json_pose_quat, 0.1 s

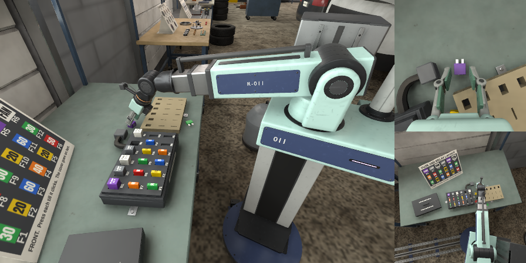R 126 -654 43, 2 -55 -84, -100 -5 0, 39. Base. Camera 646 -88 537, -71 -35 -62, -44 90 0
{"arm": {"position": [0.126, -0.654, 0.043], "rotation": [0.197, 0.694, -0.662, 0.206], "gripper": 0.039}, "base": [0.000, 0.000, 0.000]}

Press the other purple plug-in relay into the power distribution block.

{"arm": {"position": [0.126, -0.654, 0.024], "rotation": [0.197, 0.694, -0.661, 0.206]}}
